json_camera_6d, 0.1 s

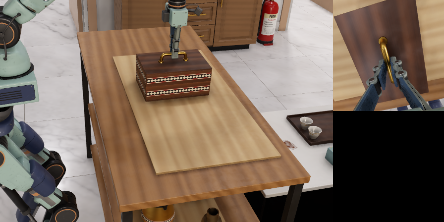R 29 -226 1721, -4 84 53, 27 52 -81, 12. Base. Camera 897, 4 -84 -54
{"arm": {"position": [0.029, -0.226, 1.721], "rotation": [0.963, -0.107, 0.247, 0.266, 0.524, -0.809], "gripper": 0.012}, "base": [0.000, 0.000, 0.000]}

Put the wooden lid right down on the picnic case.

{"arm": {"position": [0.029, -0.224, 1.722], "rotation": [0.963, -0.111, 0.245, 0.265, 0.531, -0.805], "gripper": 0.046}, "base": [0.000, 0.000, 0.000]}
